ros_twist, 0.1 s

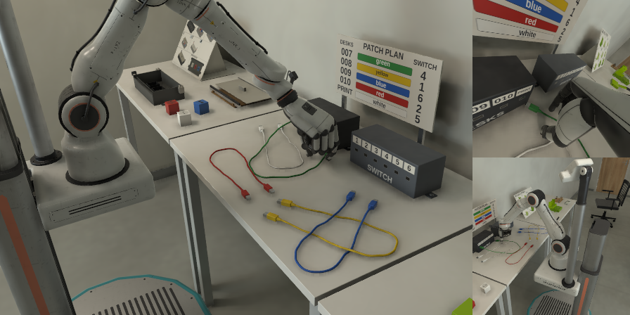R 695 -143 25, 13 8 -99, 49 -87 0, 22, tips 21 36 177, 22 97 178, 9 61 103, -14 57 93, -31 57 83. Base. Camera -31 -1128 663, 36 81 -47, 89 -44 -7

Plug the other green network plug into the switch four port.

twist: {linear: {x: -0.004, y: -0.005, z: 0.012}, angular: {x: 0.00, y: 0.00, z: 0.00}}
gripper: {position: 0.022}
thumb: {thumb_x: 0.000, thumb_y: 0.000, thumb_z: 0.000}
index: {index_x: 0.000, index_y: 0.000, index_z: 0.000}
middle: {middle_x: 0.004, middle_y: 0.008, middle_z: 0.018}
ring: {ring_x: 0.000, ring_y: 0.000, ring_z: 0.000}
little: {little_x: 0.000, little_y: 0.000, little_z: 0.000}
cmd_vel: {linear: {x: 0.000, y: 0.000}, angular: {z: 0.00}}
